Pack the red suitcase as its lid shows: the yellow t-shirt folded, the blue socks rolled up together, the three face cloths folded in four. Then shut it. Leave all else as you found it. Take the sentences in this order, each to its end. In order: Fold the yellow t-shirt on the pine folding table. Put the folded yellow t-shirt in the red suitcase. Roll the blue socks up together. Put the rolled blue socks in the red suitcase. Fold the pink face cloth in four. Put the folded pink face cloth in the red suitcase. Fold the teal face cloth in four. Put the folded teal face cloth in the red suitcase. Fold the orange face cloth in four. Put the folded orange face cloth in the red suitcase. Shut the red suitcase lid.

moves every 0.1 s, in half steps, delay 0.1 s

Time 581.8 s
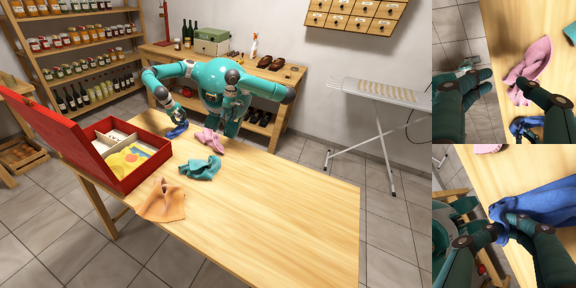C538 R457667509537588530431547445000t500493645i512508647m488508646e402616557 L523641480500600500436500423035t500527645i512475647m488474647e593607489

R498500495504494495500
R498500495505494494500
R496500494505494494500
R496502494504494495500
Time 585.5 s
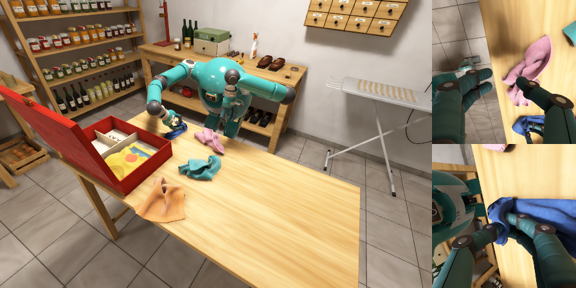C538 R454669502540574554456567440000t500493645i512508647m488507645e421624544 L523641480500600500436500423035t500527645i512475647m488474647e593607489

hold
R500500500
hold
hold
R500498500494500504500t500509494i500493496m500495497
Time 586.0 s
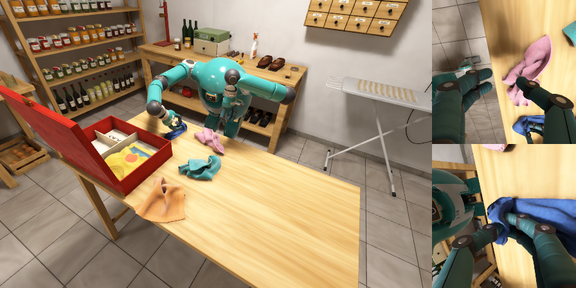C538 R454669502539574554457567440000t500493645i512508647m488507645e421624544 L523641480500600500436500423035t500527645i512475647m488474647e593607489

R499496497487500509500t500493499i500507499m500508500
R498496499483500512500t500481500i500518500m500518501
R498496499483500512500t500479501i500519500m500519501e475472517
R496496498483500512500i500514501m500513501
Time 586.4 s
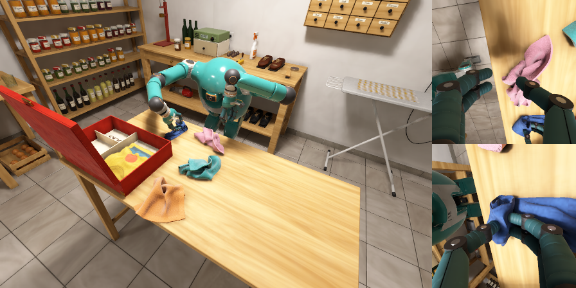C538 R453668502534581547452558434020t500481645i512518646m488518646e417621546 L523641480500600500436500423035t500527645i512475647m488474647e593607489

R497496496483500512500t500494500i500506500
R497500496483500512500t500499500
R497496496483500512500
R498498499483500512500
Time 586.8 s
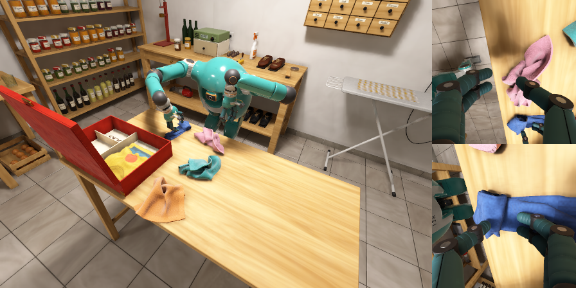C538 R453668501526589536448545427038t500472645i512527646m488527646e413616549 L523641480500600500436500423035t500527645i512475647m488474647e593606490

R497498496483500512500
R497498496483500512500
R495498496483500512500
R496500494483500512500
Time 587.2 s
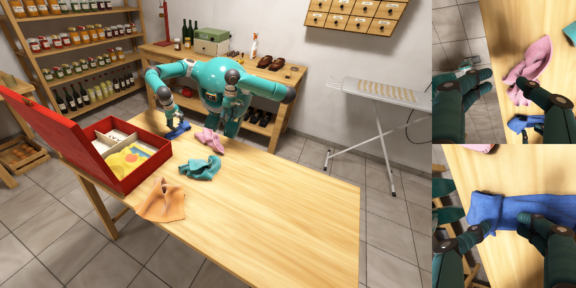C538 R452667500517595525445530422038t500472645i512527646m488527646e409613552 L523641480500600500436500423035t500527645i512475647m488474647e593606490

R494502493483500512500
R496502494
R499500497496500503500
hold
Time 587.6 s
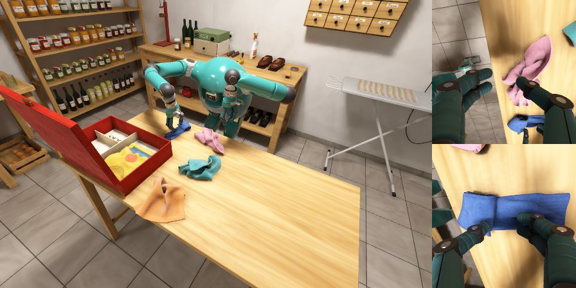C538 R451668498511598516443519420038t500472645i512527646m488527646e407611554 L523641480500600500436500423035t500527645i512475647m488474647e593606490

hold
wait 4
R499496502497502501500t500498500i500502500m500502500
R501492503494502504500
R503486504493502506500
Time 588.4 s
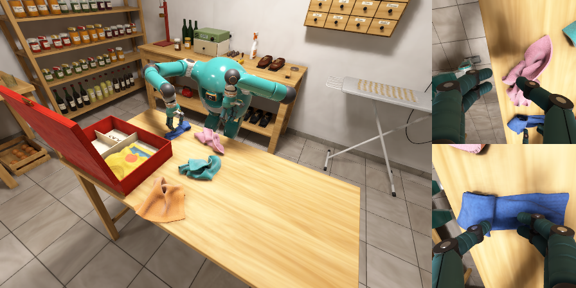C538 R451667498510598514442517420040t500471645i512528646m488528646e407610554 L523641480500600500436500423035t500527645i512475647m488474647e593606490

R504486506490504507500
R506486507490504507500
R507488508490504507500
R507492510493506506500
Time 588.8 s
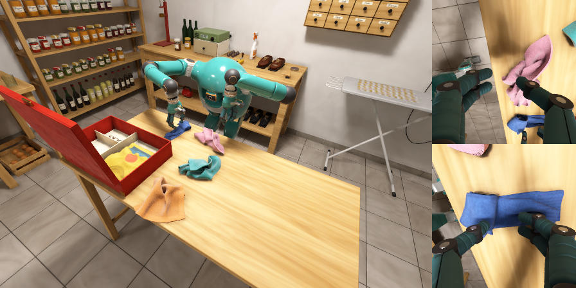C538 R452664499506600507440509421042t500470645i512529646m488529646e405607556 L523641480500600500436500423035t500527645i512475647m488474647e593606490

R509496513495508506500
R513496515495510506500
R515496516494510504500
R517496517494510504500e499482506
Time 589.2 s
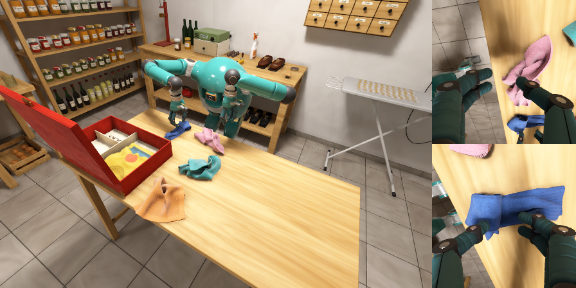C538 R454663502502600502435502424042t500470645i512529646m488529646e405605557 L523641480500600500436500423035t500527645i512475647m488474647e593606490

R519498520496510505500
R521498521496510505500
R519500520495510506500
R518500517495510506500
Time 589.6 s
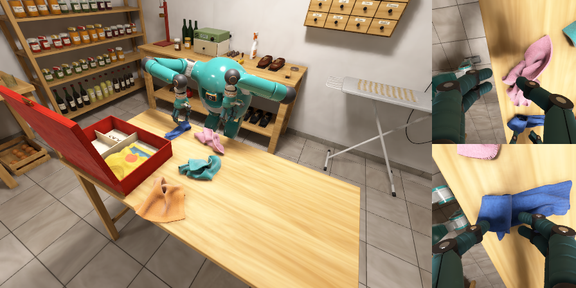C538 R459662507498600497428496430042t500470645i512529646m488529646e405601558 L523641480500600500436500423035t500527645i512475647m488474647e593606490

R518504517495508506500
R520508518495508506500
R523512517494508508500
R520516514492508507500
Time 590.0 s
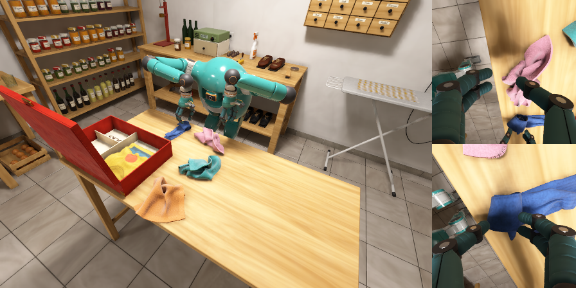C538 R462664510493600494425490435042t500470645i512529646m488529646e406600558 L523641480500600500436500423035t500527645i512475647m488474647e593606490

R515520511493508506500
R507526508496506505500
R501528503498502504500
R500526500
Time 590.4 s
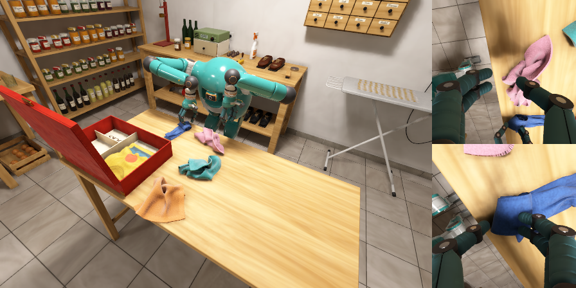C538 R465669512488599490423484439042t500470645i512529646m488529646e408601556 L523641480500600500436500423035t500527645i512475647m488474647e593606490

R500520500
R500512500
hold
hold
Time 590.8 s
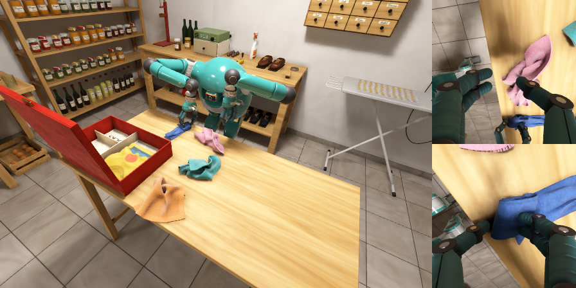C538 R465672512488599490423484439042t500470645i512529646m488529646e408602555 L523641480500600500436500423035t500527645i512475647m488474647e593606490

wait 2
R500502500500500500500i500500501
hold
Rm500500501
R500502500499500502500t500505500i500495500m500496500
R499502497498500504500i500494500m500495500
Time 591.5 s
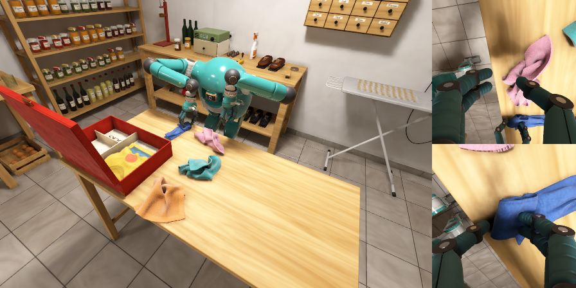C538 R465672512488599489423484439042t500470645i512529647m488529646e408602555 L523641480500600500436500423035t500527645i512475647m488474647e593606490

R497502496496500505500t500505500i500494500m500495500
R495502496496500505500t500505500i500494500m500495500
R495502497495500506500t500504500i500494500m500495500
R496502498495500506500t500504500i500494500m500495500
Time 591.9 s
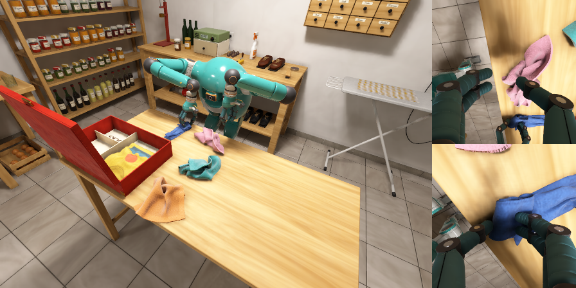C538 R464672511484598486423479440029t500477645i512523647m488523646e409601555 L523641480500600500436500423035t500527645i512475647m488474647e593606490

R496504498497500507500t500504500i500494499m500495500
R497504496497500507500t500504500i500494499m500495500
R497502496495500506500t500504500i500494500m500495500
R496502498495500506500t500504500m500495500
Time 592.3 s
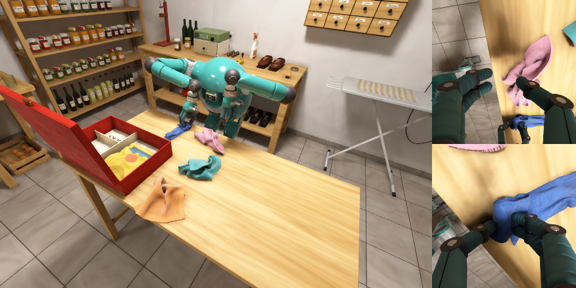C538 R463672510479596483424472441019t500481645i512517647m488518647e411600554 L523641480500600500436500423035t500527645i512475647m488474647e593606490

R496502498495500506500t500505500i500495500m500495500
R497502496496500505500t500505500i500494499m500495500e507490499
R497502496497500505500t500505500i500494500m500495500
R498502499t500505500i500494500m500494500
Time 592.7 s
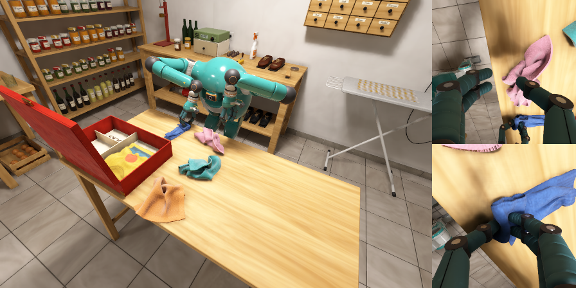C538 R462672510475594479426467442010t500486646i512513647m488514647e412599553 L523641480500600500436500423035t500527645i512475647m488474647e593606490

Rt500506500i500494500m500494500
Rt500506499i500492499m500494499
Rt500507499i500492499m500492499
Rt500504498i500495498m500496498
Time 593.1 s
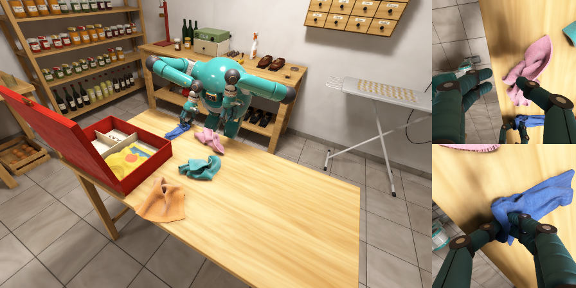C538 R462671510473594479426466442005t500489647i512511648m488511648e413598553 L523641480500600500436500423035t500527645i512475647m488474647e593606490

Rt500510496i500490496m500491497
Rt500516492i500485493m500487494
Rt500519491i500484492m500485493
Ri500484493
hold
Rm500486494
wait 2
R500502500502498496500
R498500499504498495500
R498498499506498492500
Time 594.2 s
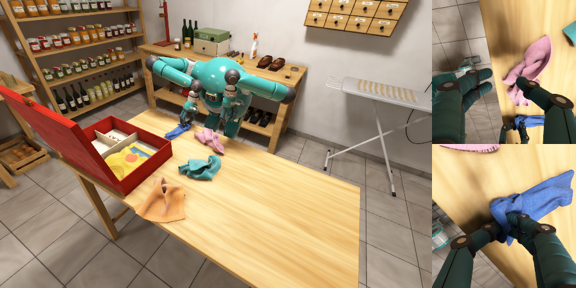C538 R462671510474594479426467441002t500490646i512509648m488510647e412598554 L523641480500600500436500423035t500527645i512475647m488474647e593606490

R498498499507498490500
R496496498509498491500
R497496496509498491500
R497496496507496490500
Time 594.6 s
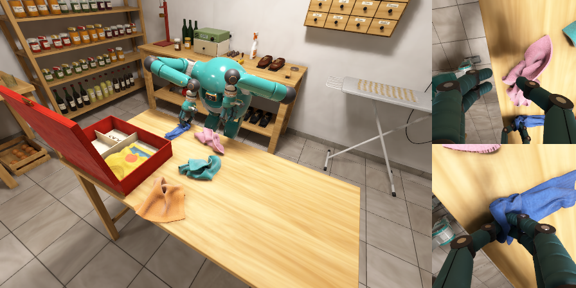C538 R462670509481597484425476438001t500490646i512509647m488509647e409600555 L523641480500600500436500423035t500527645i512475647m488474647e593606490

R497494496507496490500
R497494496509498491500
R496496498509498491500
R497496496507498490500
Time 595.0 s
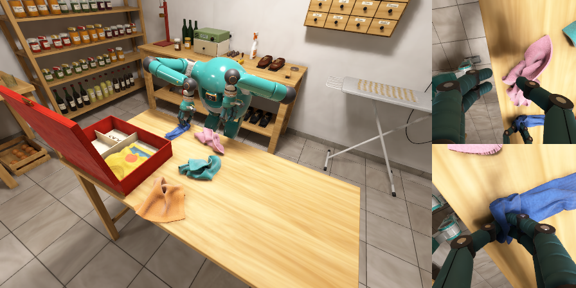C538 R461669509488599490425484436001t500490646i512508647m488509647e407601556 L523641480500600500436500423035t500527645i512475647m488474647e593606490

R497494496507498490500
R497494496506496492500
R497496496508496493500
R497496496508496493500
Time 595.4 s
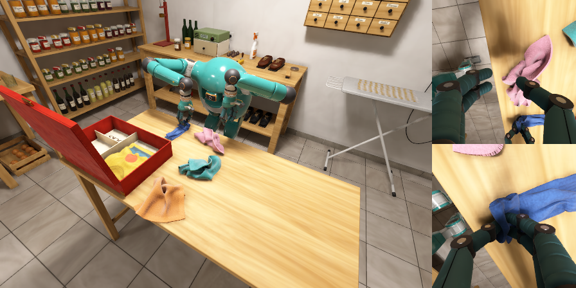C538 R461668508495600495426493433001t500490646i512508647m488509647e406603557 L523641480500600500436500423035t500527645i512475647m488474647e593606490

R497496496508496493500
R495494497508496493500
R495494496508496493500
R495494496508496493500
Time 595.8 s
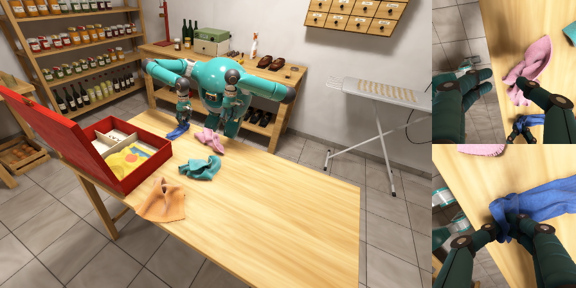C538 R460667508500600500427500431001t500490646i512508647m488509647e405604557 L523641480500600500436500423035t500527645i512475647m488474647e593606490

R497496496506496492500
R497496496507496490500
R495496496509494491500
R496496494508494493500
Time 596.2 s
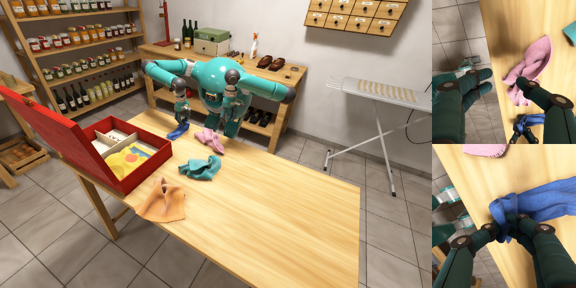C538 R459666507506600506430508429001t500490646i512508647m488509647e404605557 L523641480500600500436500423035t500527645i512475647m488474647e593606490

R496496494508496493500
R496498494508496493500
R495498496508496493500
R495498496508496493500
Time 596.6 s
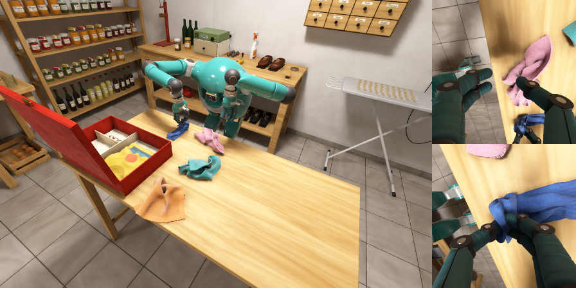C538 R458665506512599513433517427001t500490646i512508647m488509646e405608556 L523641480500600500436500423035t500527645i512475647m488474647e593606490

R496498494508496493500
R496500494508494493500e507504494
R494500493508494493500
R494500493508496493500
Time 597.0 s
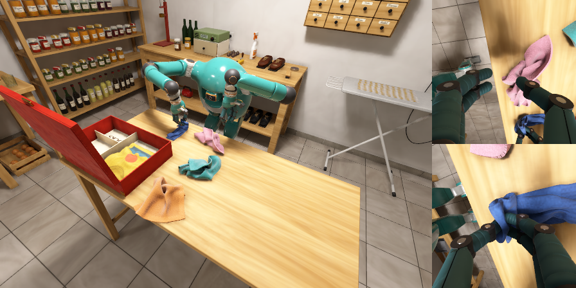C538 R458665505516597518437524426001t500490646i512508647m488508646e406609555 L523641480500600500436500423035t500527645i512475647m488474647e593606490

R495500491507496494500
R495500491507494494500
R493500490508494493500
R493500492508494493500
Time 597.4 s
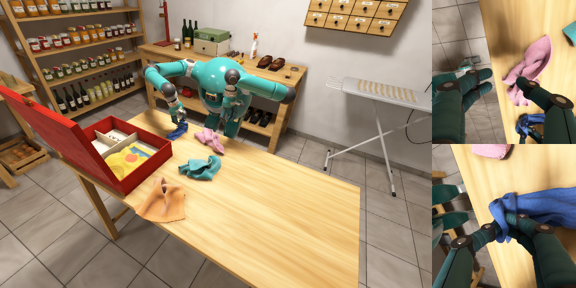C538 R456665503520595525441532426001t500490646i512508647m488508646e408611553 L523641480500600500436500423035t500527645i512475647m488474647e593606490

R495500491508494493500
R495500491507494494500
R493500490507496494500
R493500490510496493500
